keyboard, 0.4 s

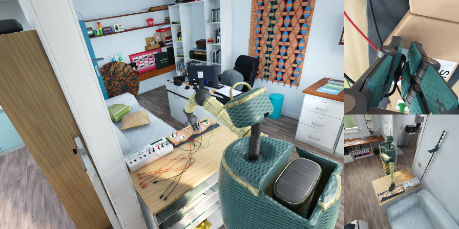R 91 1063 1611, 25 96 11, -42 0 91, 11. Base. Camera 1954, -6 48 88, 99 13 0

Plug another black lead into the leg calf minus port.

> a1 f10 x11
